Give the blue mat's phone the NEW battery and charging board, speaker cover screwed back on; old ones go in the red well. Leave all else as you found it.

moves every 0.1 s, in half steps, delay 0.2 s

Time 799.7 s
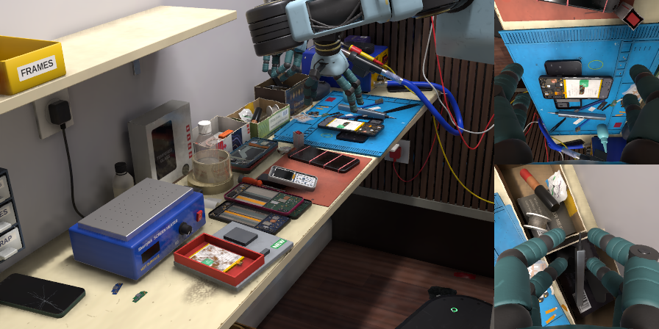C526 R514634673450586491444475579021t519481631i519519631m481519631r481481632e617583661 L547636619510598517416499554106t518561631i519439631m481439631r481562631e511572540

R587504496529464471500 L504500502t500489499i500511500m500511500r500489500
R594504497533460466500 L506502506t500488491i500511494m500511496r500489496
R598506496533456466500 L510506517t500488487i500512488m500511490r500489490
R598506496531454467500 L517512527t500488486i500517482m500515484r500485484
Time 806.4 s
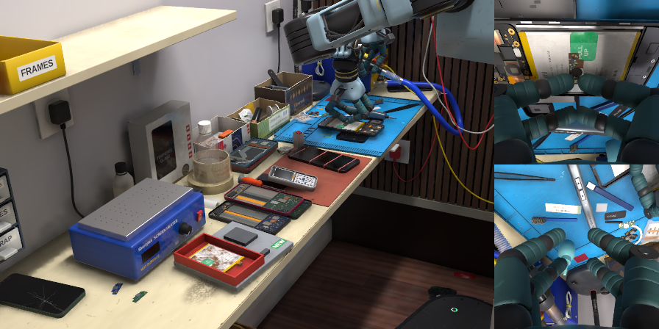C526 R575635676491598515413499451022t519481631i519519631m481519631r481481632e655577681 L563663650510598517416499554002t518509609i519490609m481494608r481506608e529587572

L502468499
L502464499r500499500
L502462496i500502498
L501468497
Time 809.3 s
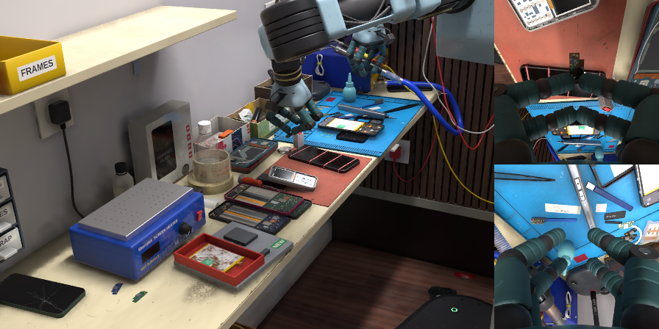C526 R575635675491598515413500451022t519481631i519519631m481519631r481481632e655577681 L520642581511598517418499557002t518509610i519491609m481493607r481506608e518564499

L438500379
L442504378e551474445
Re498494501 L447506375e553478452
L453506372t500498498i501503499m500501500r500499500
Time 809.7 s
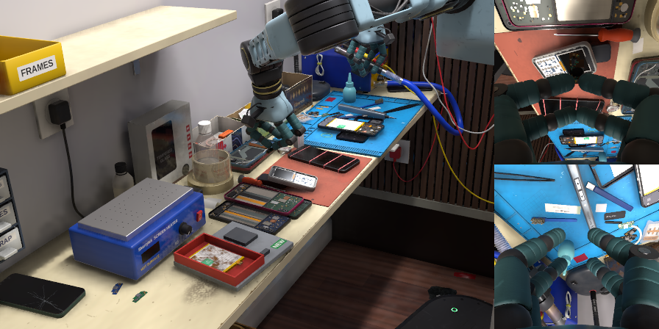C526 R575635675491598515413500451022t519481631i519519631m481519631r481481632e655577681 L509642561512598517420499560002t518509610i519491609m481493607r481506608e527557486

L454506371i501502499
L457508372
L455508373
L454506371r500499499
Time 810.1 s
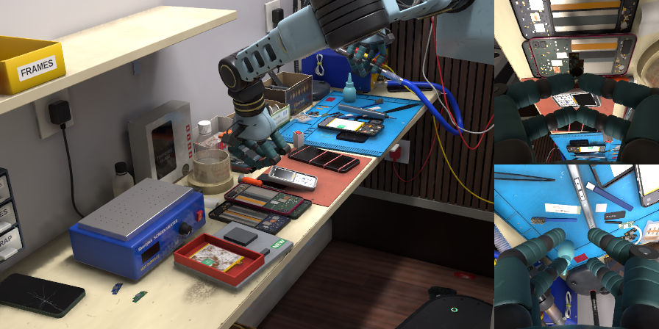C526 R575635675491598515413500451022t519481631i519519631m481519631r481481632e655576681 L500643540512598517420499560002t518509609i519490609m481493608r481507608e536553479

L453506369e522498486
L455506368e517502490
L454508371e509508495
L454510371e494514501
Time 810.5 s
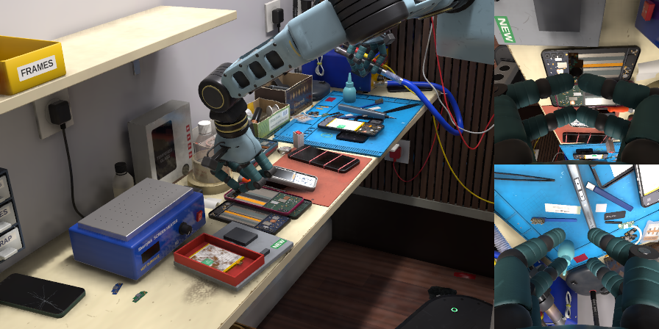C526 R575635675491598515413500451022t519481631i519519631m481519631r481481632e655576681 L492644519512598517420499561002t518509609i519490609m481493608r481507608e541551475

L458512381i501503497
L465516393i501504497
L476526419i501504497m500502499r500498499
L486534446t500498499i501505497
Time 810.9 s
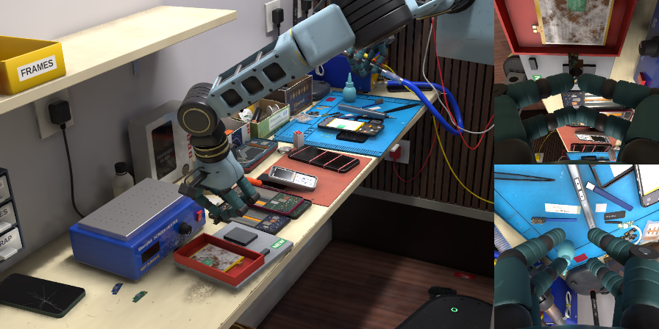C526 R575634675491598515413500451022t519481631i519519631m481519631r481481632e655576682 L484646498512598517420499560002t518509609i519490609m481493608r481507608e541553475

L495534473i501505496m500503498r500497498
L500528488i501505496
hold
L503506501i501503498m500501499r500499499
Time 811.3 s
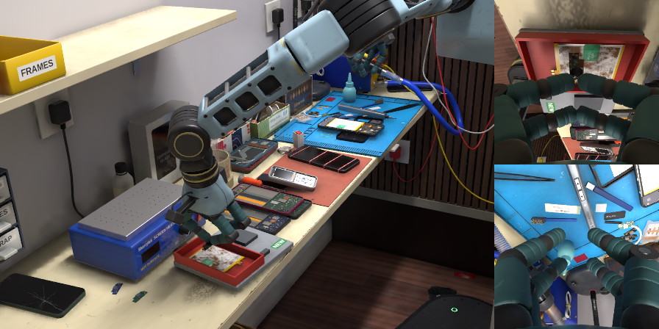C526 R575635675491598515413500451022t519481631i519519631m481519631r481481632e655576681 L481651487512598517420499560002t519509609i519491609m481493608r481506608e538555477

Li501502499m500501500
L503500501i501502499
Li501503499
Li501503498
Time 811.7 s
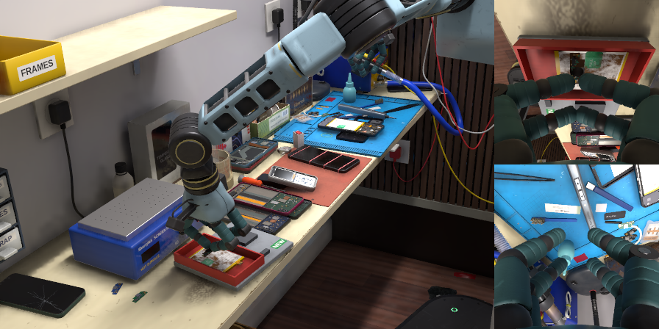C526 R575635675491598515413500451022t519481631i519519631m481519631r481481632e655576681 L481653486512598517420499560002t519509610i519491608m481493608r481507608e537556478

L502500503
L501502506
L503508512
L504514518
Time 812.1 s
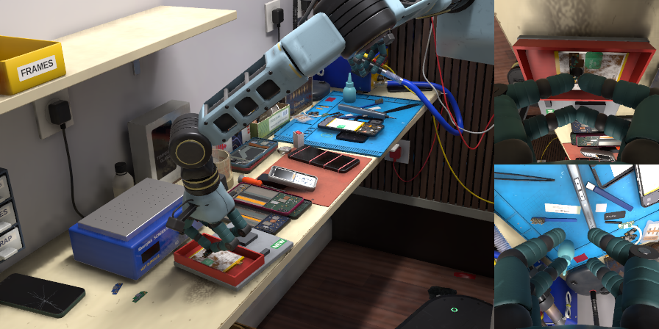C526 R575635675491598515413500451022t519481631i519519631m481519631r481481632e655576681 L481654486511598517420499560002t519509609i519490609m481493608r481507608e537556478

L506518525
L506520525
L504522521
L502524515
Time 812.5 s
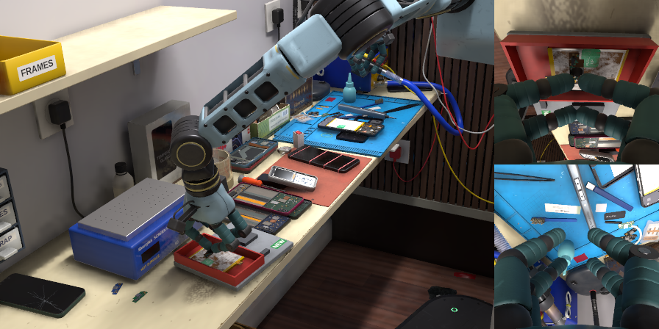C526 R575635675491598515413500451022t519481631i519519631m481519631r481481632e655576681 L481656489512598517420499561002t519509609i519490609m481493608r481507608e536556479

L502524508
L501522502
L501518502
L502514499
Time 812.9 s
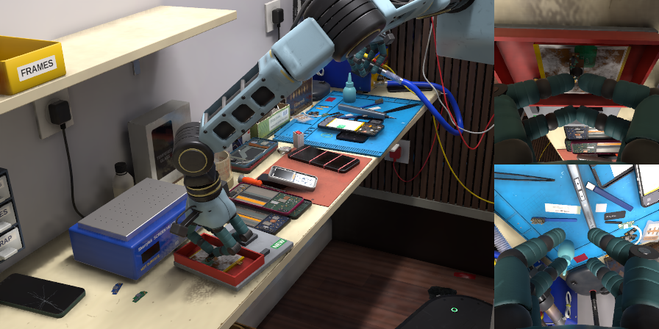C526 R575635675491598515413500451022t519481631i519519631m481519631r481481632e655576681 L481660492512598517420499560002t519509609i519490609m481493608r481507608e533558481

L503510501
L503506501
hold
hold
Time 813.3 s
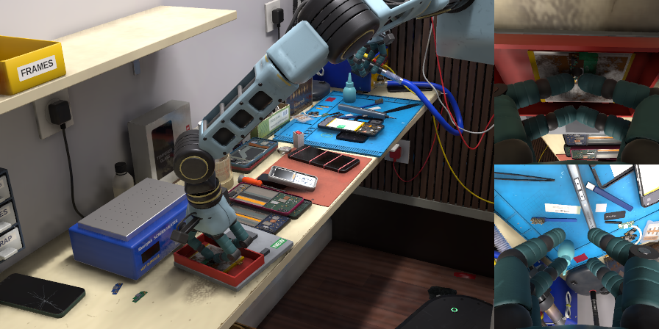C526 R575635675491598515413500451022t519481631i519519631m481519631r481481632e655576681 L481663492512598517420499560002t519509609i519490609m481493608r481507608e532558482

hold
Li501504498m500502499
L504502500i501504497m500502498r500498499
Lt500499499i501502498m500501499r500499499
Lt500500501i500500501m500499500r500500499
L503504501t500502500i500498500m500497500r500502500
Lt500503500i500497500m500497500r500503500
hold
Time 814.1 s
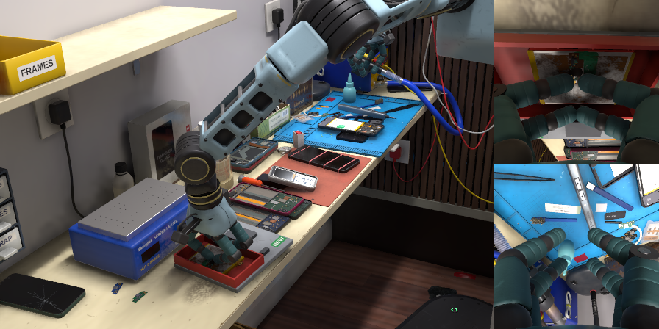C526 R575635675491598515413500451022t519481631i519519631m481519631r481481632e655576681 L481663492511598516420499561002t518509609i519490608m481493608r481507608e531559482

hold
L503500501t500506502i500493502m500495500r500505500
Lt500507503i500492503m500495501r500505501
Lt500507503i500492503
Lt500506503i500493503
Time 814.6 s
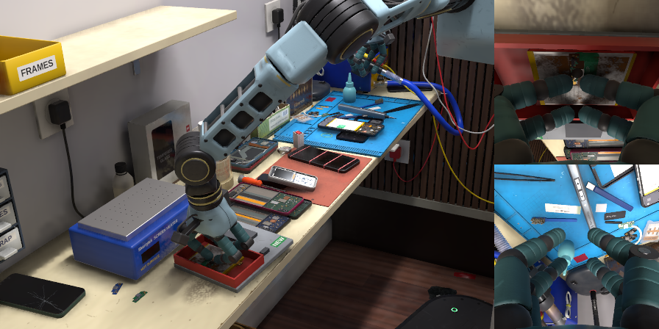C526 R575635675491598515413500451022t519481631i519519631m481519631r481481632e655576681 L481664492511598516420499560006t518511607i519488607m481490608r481510608e531559483

Lt500507502i500492503m500497500r500503500
Lt500506502r500502500
Lm500498500
Lt500501501i500498502
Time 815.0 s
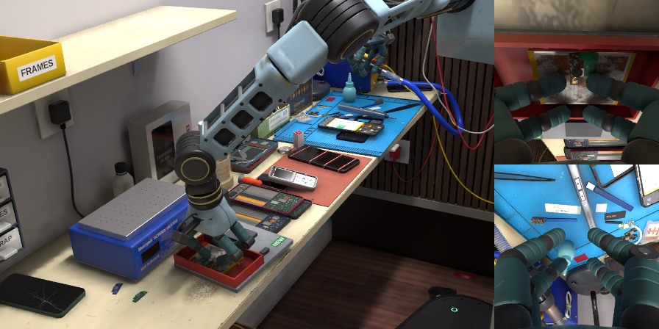C526 R575635675491598515413500451022t519481631i519519631m481519631r481481632e655576681 L481663492511598516420499560017t518516608i519483608m481486609r481515609e531559482

L504498500t500499500i500501500m500502499r500498499
L504492500t500497499i500504499m500504498r500496498
L504482500
L504472500
L507458500t500500501i500500502m500497502r500503502
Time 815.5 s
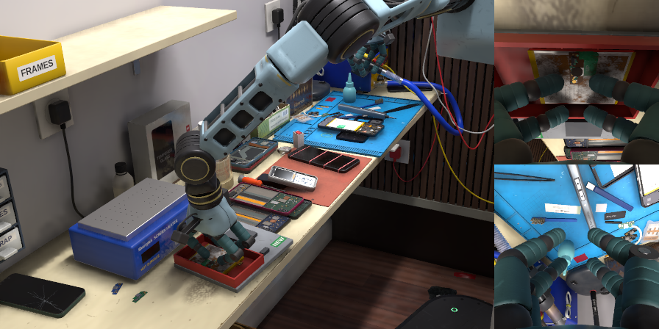C526 R575635675491598515413500451022t519481631i519519631m481519631r481481632e655576681 L481663492511598516420499561019t518517608i519482608m481486608r481514608e532559482

L511446495r500504502
L515430493e546480467
L519420489e552478466
L519414489e551476469
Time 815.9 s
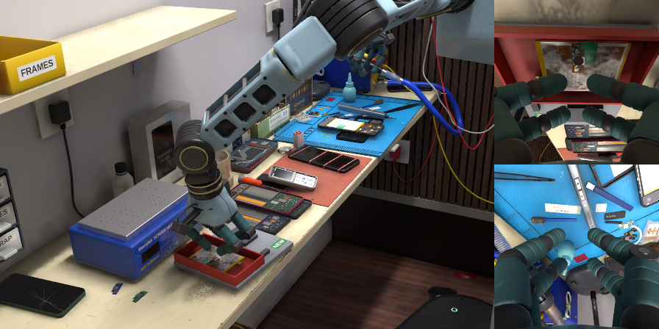C526 R575635675491598515413500451022t519481631i519519631m481519631r481481632e655576681 L482657492511598516420499560016t518516609i519484609m481486608r481515609e535556479

L521414488e547476474
L518424491e541480480
L516440492
L511460495
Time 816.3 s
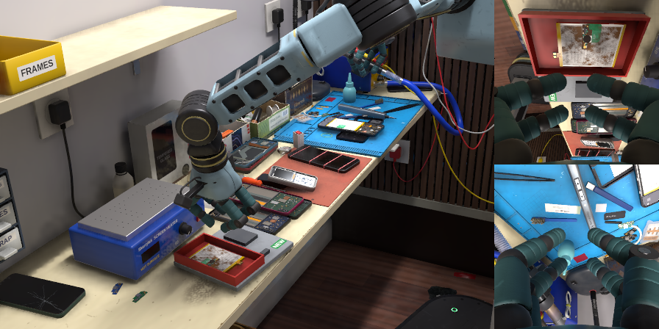C526 R575634675491598515413500451022t519481631i519519631m481519631r481481632e655576682 L484644490511598516420499560016t518516609i519484609m481484609r481516609e544552474

hold
hold
hold
L503498501
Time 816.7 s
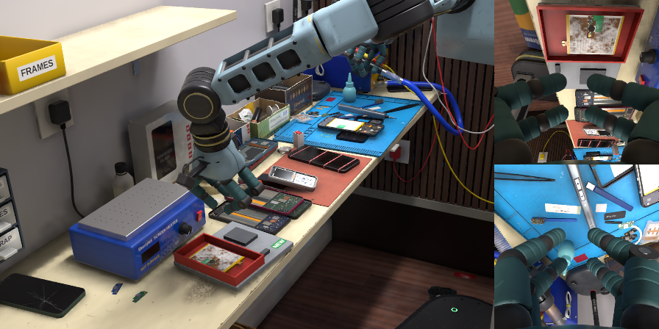C526 R575635675491598515413500451022t519481631i519519631m481519631r481481632e655576682 L486636489511598516420499560016t518516609i519484609m481484609r481516609e548550471

hold
hold
hold
L504498502
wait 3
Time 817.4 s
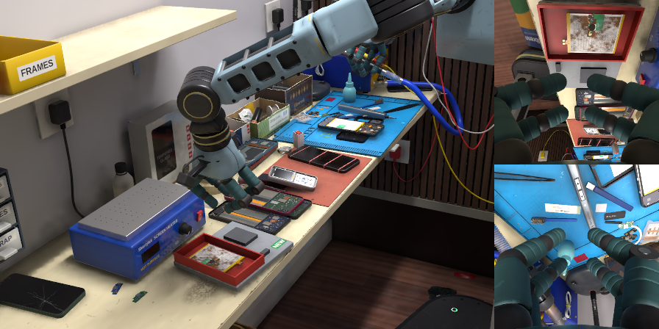C526 R575635675491598515413500451022t519481631i519519631m481519631r481481632e655576682 L486636489511598517420499560016t518516609i519484609m481484609r481516609e548550471

R503498498t500495500i500505500m500505500r500495500 L506496499t500506500i500494500m500494500r500506500
R505494497 L508494498
R510488497t500484500i500516500m500516500r500484500 L511490495t500514506i500485506m500485506r500515506
R513482494t500496500i500504500m500504500r500496500 L511486495t500506503i500495500m500495500r500505500
R515480493t500488499i500513499m500513499r500487499 L513484494t500512507i500486508m500486508r500514508
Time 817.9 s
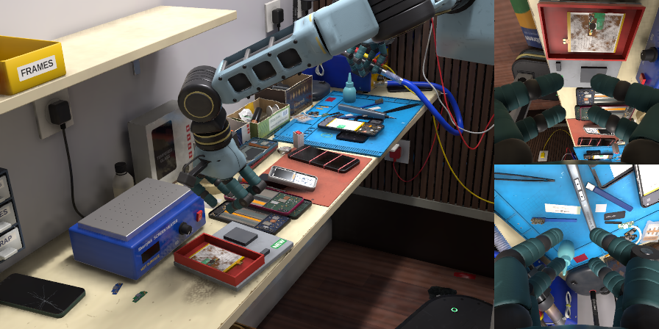C526 R575634675491598515413500451028t519478632i519522631m481522631r481478632e655576682 L487636489511598516420499560024t518521609i519480610m481480609r481520609e549550471

R515480493t500496499i500505499m500504499r500495499 L515482493t500509506
R515480493t500485500i500516500m500515500r500484500 L515484493t500515515i500483518m500483518r500517518
R516480492t500483500i500518500m500518500r500482500 L513484494t500516514i500482515m500481515r500519515
R515484493 L511488495i500486510
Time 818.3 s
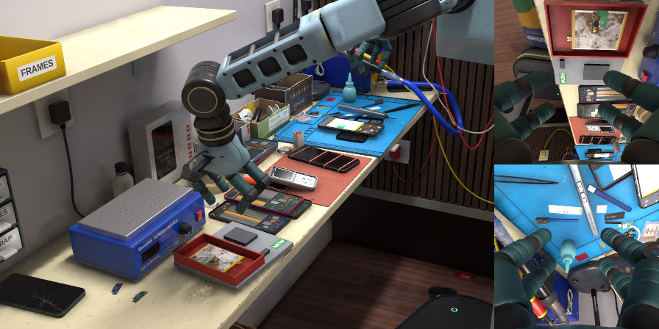C526 R577631674491598515413500451052t519466631i519534631m481534631r481467631e657575682 L489634488511598516420499560050t519534617i519467617m481468616r481533616e551549470

R510488494 L508490498t500507504
R507492496 L506494499t500503501
hold
hold
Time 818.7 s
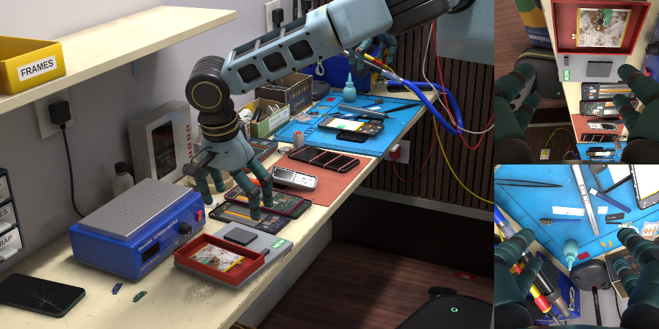C526 R579629673491598515413500451084t519449631i519550631m481550631r481450631e658574682 L490632487511598516420499560084t519550631i519449631m481449631r481551631e553548470

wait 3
R504500502
hold
R504500502
hold
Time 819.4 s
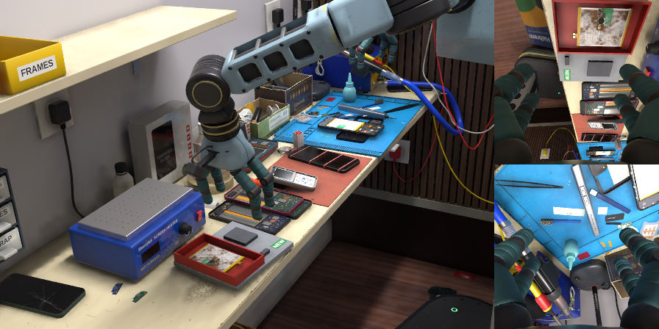C526 R579628673491598515413500451086t519449631i519551631m481551631r481449631e658574682 L490631487511598517420499560086t519551631i519448631m481449631r481552631e553547470

hold
hold
hold
hold
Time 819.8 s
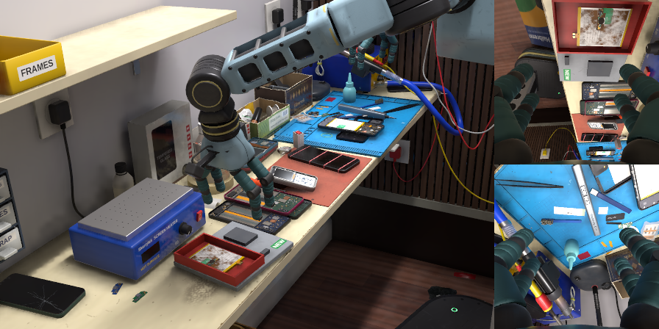C526 R579628673491598515413500451086t519449631i519551631m481551631r481449631e659574682 L490631487511598517420499560086t519551631i519448631m481449631r481552631e553547470

hold
hold
hold
hold
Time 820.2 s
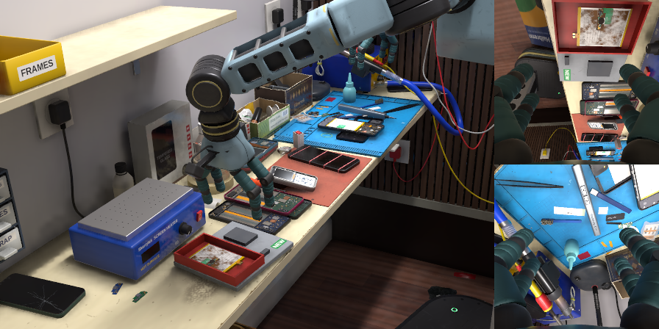C526 R579628673491598515413500451086t519449631i519551631m481551631r481449631e659574682 L490631487511598517420499560086t519551631i519448631m481449631r481552631e553547470

done
